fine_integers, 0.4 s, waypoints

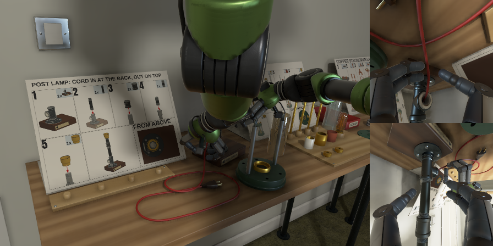R 553 -215 158, 41 69 -59, -89 44 -12, 60, tips 0 -39 145, 12 38 146, -12 38 147. L 549 -102 43, 35 -27 -90, 70 72 6, 25, tips 0 21 130, 12 -20 130, -12 -20 131. Base. Camera -97 335 451, 81 -46 -36, -48 -88 5
55256,-21473,15794,-12478,18718,4857,5995,0,-3892,14549,1151,3841,14648,-1151,3785,14693,54925,-10173,4345,10299,24913,-1590,2452,0,2149,12953,1151,-2022,13049,-1152,-2005,13057,0,0,0

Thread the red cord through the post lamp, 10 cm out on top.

55240,-21406,15816,-12637,18706,4798,6086,0,-3883,14564,1151,3889,14684,-1151,3828,14714,54219,-9537,3950,8777,25960,-1436,2484,0,2156,12947,1152,-2105,13064,-1152,-2047,13069,16,-19,-7
